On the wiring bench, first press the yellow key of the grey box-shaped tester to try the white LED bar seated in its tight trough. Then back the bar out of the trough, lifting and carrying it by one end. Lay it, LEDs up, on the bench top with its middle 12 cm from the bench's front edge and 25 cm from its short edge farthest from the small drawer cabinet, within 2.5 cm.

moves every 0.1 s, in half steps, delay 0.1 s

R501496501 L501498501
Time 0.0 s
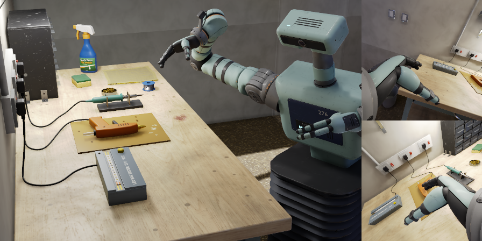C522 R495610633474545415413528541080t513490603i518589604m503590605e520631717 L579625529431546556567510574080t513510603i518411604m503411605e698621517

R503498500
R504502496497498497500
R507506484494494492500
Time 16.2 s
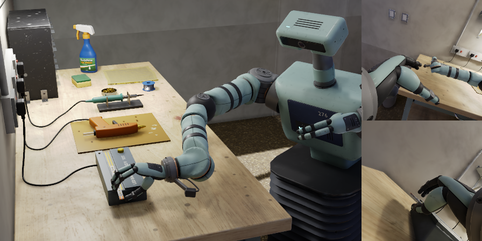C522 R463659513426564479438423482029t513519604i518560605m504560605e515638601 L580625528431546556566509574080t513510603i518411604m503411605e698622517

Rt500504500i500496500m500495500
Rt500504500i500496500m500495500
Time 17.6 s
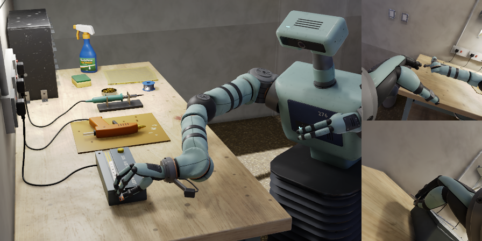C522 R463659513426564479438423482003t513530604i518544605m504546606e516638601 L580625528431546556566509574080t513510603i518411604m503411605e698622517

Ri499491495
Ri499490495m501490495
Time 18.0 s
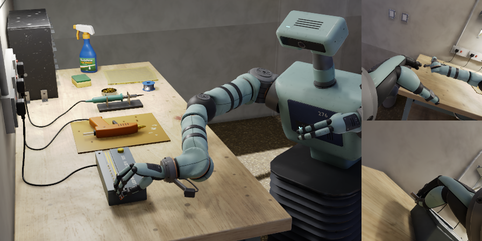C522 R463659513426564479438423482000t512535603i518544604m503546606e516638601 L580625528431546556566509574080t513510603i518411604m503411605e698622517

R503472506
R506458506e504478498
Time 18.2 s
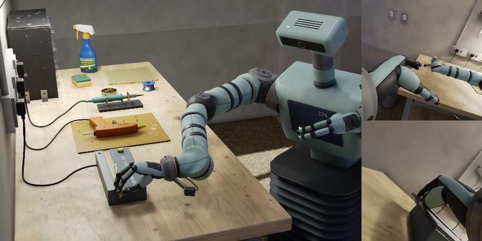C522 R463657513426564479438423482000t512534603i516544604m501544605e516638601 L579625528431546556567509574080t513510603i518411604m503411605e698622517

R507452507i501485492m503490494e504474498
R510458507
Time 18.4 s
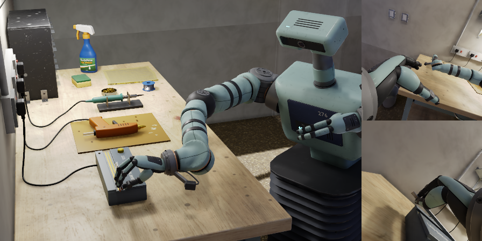C522 R463653513426564479438423482000t512534603i515544605m501543605e515635602 L579625528431545556566510574080t513510603i518411604m503411605e698622517

R509470505m503492496
R503484506
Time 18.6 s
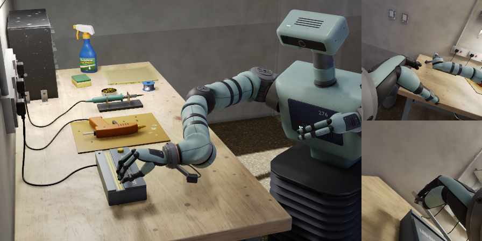C522 R465649513426564479438423482000t513534603i516544605m501542604e515632602 L580625528431545556567510574080t513510603i518411604m503411605e698622517

hold
hold
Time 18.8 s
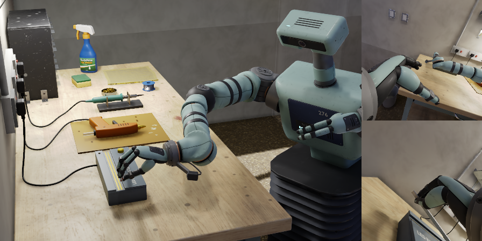C522 R465648513426564479438423482000t513534603i516544604m503543605e515632602 L580625528431546556567509574080t513510603i518411604m503411605e698622517

hold
R516492510
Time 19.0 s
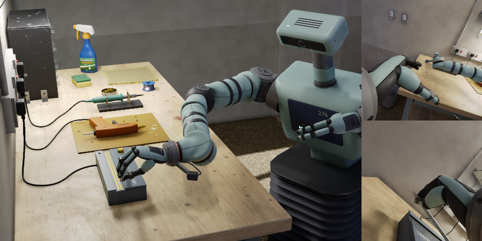C522 R465648513426564479438423482000t513534603i516544604m504543605e515632603 L579625528431546556567509574080t513510603i518411604m503411605e698622517

R530490515500498500500
R546488522503492500500t501521489
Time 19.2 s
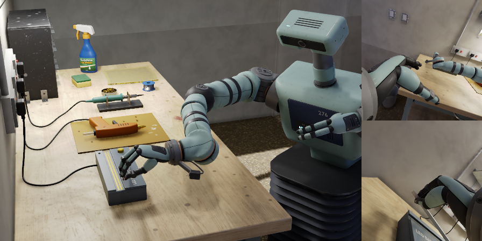C522 R467647514426564479438423482000t513534603i516544604m504543605e514632603 L580625528431546556567509574080t513510603i518411604m503411605e698622517

R561486528503486500500e472486532
R573488534503482500500
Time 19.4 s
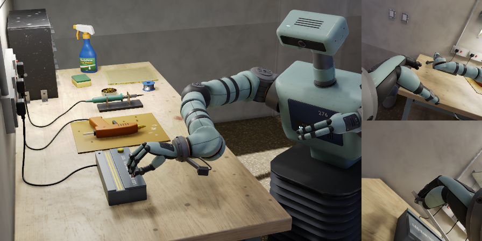C522 R473646516427564476439424479000t513535603i516544605m504543605e512631606 L580625528431545556567509574080t513510603i518411604m503411605e698622517

R580494535506480500500
R583500535506478500500t500520490i501484492e477496536
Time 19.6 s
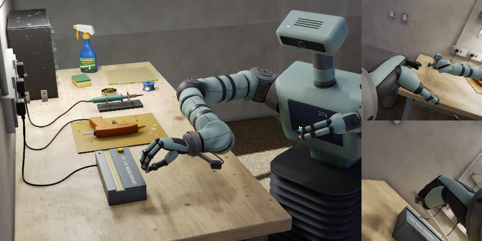C522 R481645520429564472441424473000t513535603i516545605m504543605e508629611 L580625528431546556567510574080t513510603i518411604m503411605e698622517

R584506536506476500500e481496529
R583510538506476500500e484500526
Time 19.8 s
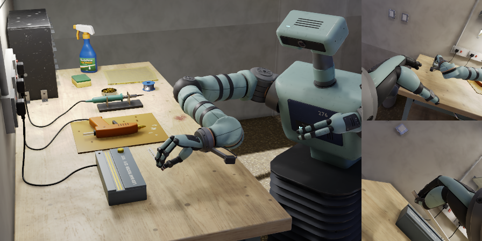C522 R490646523432565467444424467000t513535603i516544605m504543605e505629614 L580625528431545556567510574080t513510603i518411604m503411605e698622517

R581516536506476500500e488508519
R581520533506476500500e490508516
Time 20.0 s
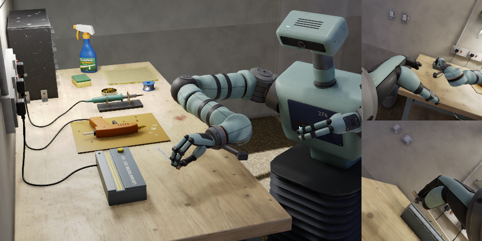C522 R500647527435565462448425460000t513535603i516544605m504543605e503629618 L580625528431545556567510574080t513510603i518411604m503411605e698622517

R580526532506476500500e493510510
R579528534506476500500e496512504
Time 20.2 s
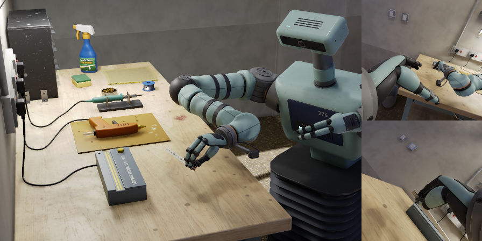C522 R509650530438566457452425454000t513535603i516544605m504543605e502629619 L580625528431545556567510574080t513510603i518411604m503411605e698622517

R577530532506478500500e499518499
R571534529503484500500e504526490
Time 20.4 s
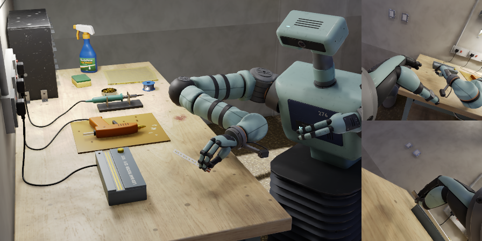C522 R517654533442567453457426448000t513535603i516544605m504543605e502631620 L580625528431546556567509574080t513510603i518411604m503411605e698622517

R563538527501490499500e508534483
R546538519e508536483
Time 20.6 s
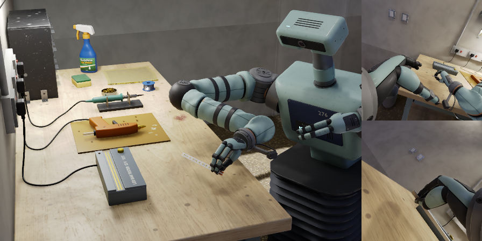C522 R525657536445567451460426446000t513535603i516544605m504543605e502633619 L580625528431546556567510574080t513510603i518411604m503411605e698622517

R530532512t499520491i501483492m500491495
R517522508
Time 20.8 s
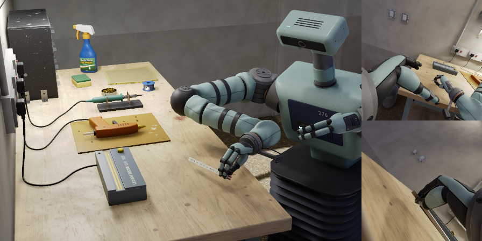C522 R529662538445567450460427445000t513535603i516544605m504543605e503638617 L580625528431546556567510574080t513510603i518411604m503411605e698622517

R509516505
R506512506
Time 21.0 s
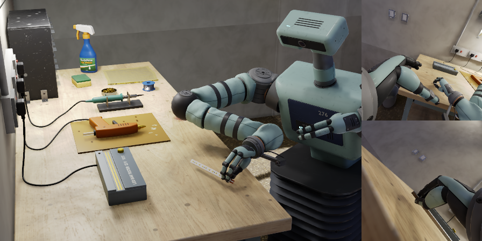C522 R531664538446568450460427445000t512534603i516544605m502543605e504641616 L580625528431546556566509574080t513510603i518411604m503411605e698622517

R506510506
hold
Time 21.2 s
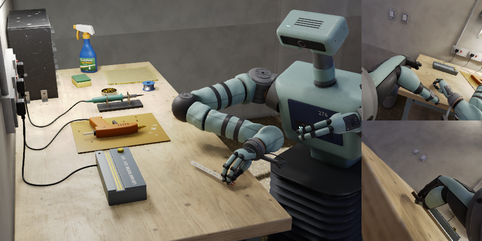C522 R531666538446568450460427445000t512534603i516544605m502543605e504642616 L580625528431546556567509574080t513510603i518411604m503411605e698622517

R500500503
hold
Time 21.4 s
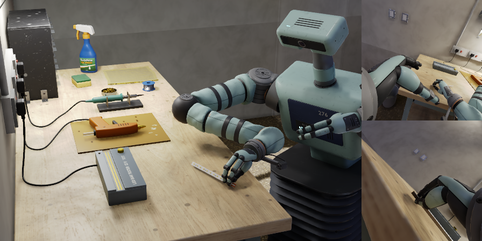C522 R532667539446568450460427445000t512534603i516544605m502543605e504643616 L580625528431546556566509574080t513510603i518411604m503411605e698622517

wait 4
R501496501
hold
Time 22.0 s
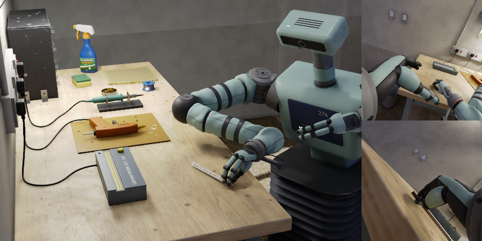C522 R531667538446568450460427445000t512534603i516544605m502543605e504643616 L580625528431546556566509574080t513510603i518411604m503411605e698622517

hold
Rt499521490i500484491m502492495
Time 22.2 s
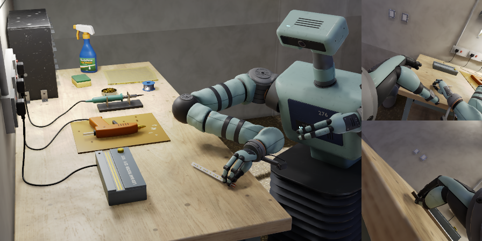C522 R532667538446568450460427445000t512534603i516544605m502543605e504643616 L580625528431546556566509574080t513510603i518411604m503411605e698622517

hold
R500494503t499511496i500492497m501496498
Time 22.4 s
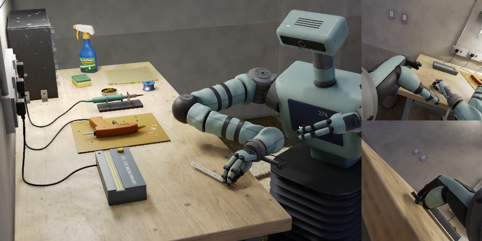C522 R532667538446568450460427445000t512534604i517543604m502544605e504643616 L580625528431546556566509574080t513510603i518411604m503411605e698622517

R499492501t501500500i498500500m500499500
R500490500504498498500t501499500i498502501m500500499
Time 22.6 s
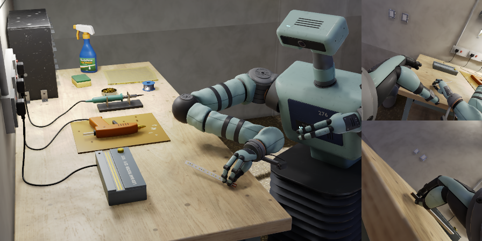C522 R531666538446568450460427445000t511533604i518544605m502545606e504643616 L580625528431546556567509574080t513510603i518411604m503411605e698622517

R500490500511498491500t500499500i499502500m500500499
R497490500518500484500t500499499i499502499m500502499e497472503
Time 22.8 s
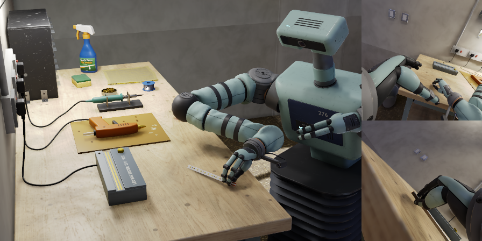C522 R531666538447570452459429443001t512532604i516545605m502545605e504642616 L580625528431546556567509574080t513510603i518411604m503411605e698622517

R494490497521502481500t500498500i499503500m499503500e497466503
R496492496522500480500t500491500i500509500m500511500
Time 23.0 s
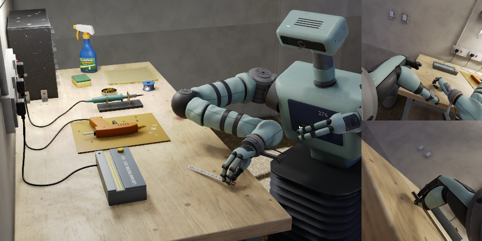C522 R531665538452577457454437438002t512531604i516546605m502546605e504639616 L580625528431546556567509574080t513510603i518411604m503411605e698622517

R496492496524500478500t500488500i501511500m501513500
R496494499522500480500t500491500i502509500
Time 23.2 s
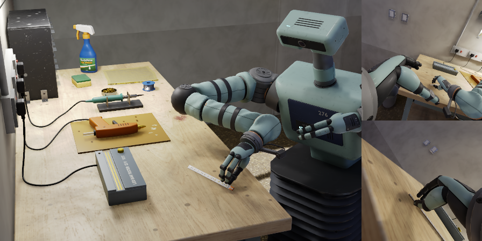C522 R531665537458584465450446432012t512527604i515551605m501551605e504636616 L580625528431545556566510574080t513510603i518411604m503411605e698622517

R500494503515500484500
R504494507511500488500t500498501
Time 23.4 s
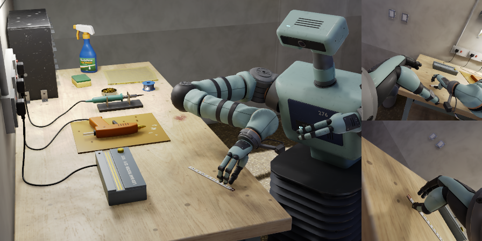C522 R530665537464589471446455429024t512521604i517557605m502558605e503634617 L580625528431546556566509574080t513510603i518411604m503411605e698622517

R507496510507500493500m501500500
R512490514
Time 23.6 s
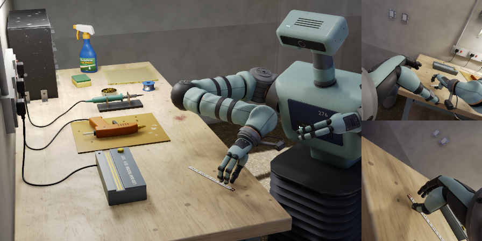C522 R531665538468591475444460427026t512520604i517558605m503559605e503633617 L580625528431546556567509574080t513510603i518411604m503411605e698622517

R513482518499500501500
R513468518496500504500i500501500
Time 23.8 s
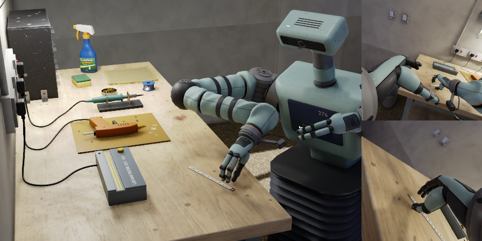C522 R533664539468591475444461427026t512519605i517558605m503559605e503632617 L580625528431546556567509574080t513510603i518411604m503411605e698622517

R513454518493500507500
R515444517490500510500
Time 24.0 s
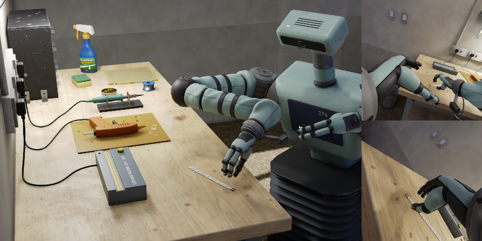C522 R534660541466590473445458428027t512519605i517558605m503559605e504630617 L580625528431546556567509574080t513510603i518411604m503411605e698622517

R513440515489500509500
R510442512490500507500
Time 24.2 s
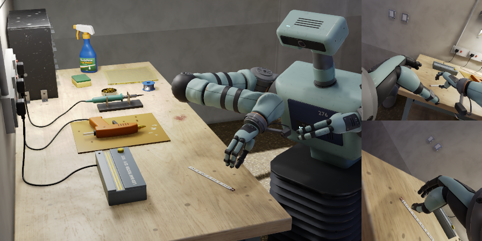C522 R535654542463588470447453429027t512519605i517559605m503559605e504626617 L580625528431545556567510574080t513510603i518411604m503411605e698622517

R506448508494500506500
R503458506
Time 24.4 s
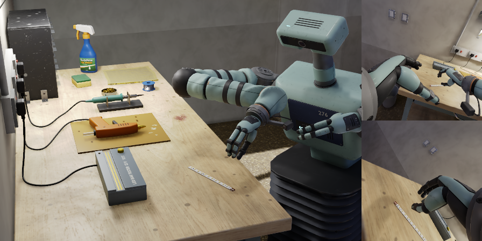C522 R536648543461586467448450431027t512519605i517559605m503559605e505622618 L580625528431545556567510574080t513510603i518411604m503411605e698622517

R502472504
R502482504
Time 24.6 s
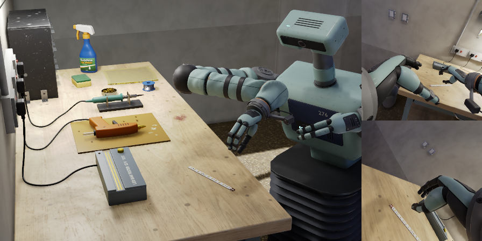C522 R536644543460585467448449431027t512519605i517559605m503559605e505619618 L580625528431545556567510574080t513510603i518411604m503411605e698622517

hold
R500496503
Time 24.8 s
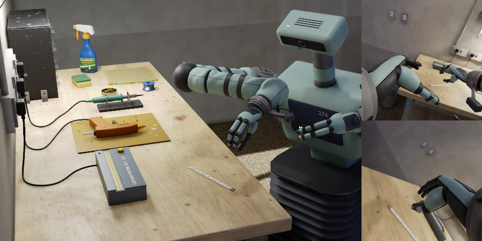C522 R536643543460585467448449431027t512519605i517559605m503559605e505618618 L580625528431546556567509574080t513510603i518411604m503411605e698622517

hold
hold
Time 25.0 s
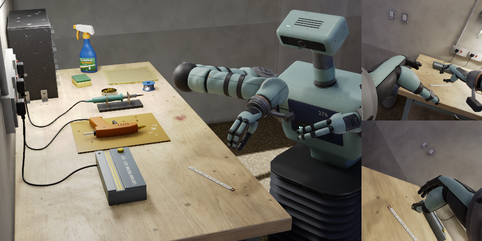C522 R536643543460585467448449431027t512519605i517559605m503559605e505618618 L580625528431546556567509574080t513510603i518411604m503411605e698622517

hold
hold
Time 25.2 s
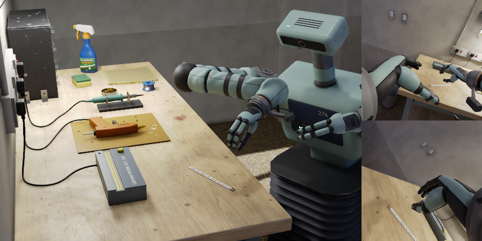C522 R536643543460585467448449431027t512519605i517559605m503559605e505618618 L580625528431546556567509574080t513510603i518411604m503411605e698622517

hold
hold
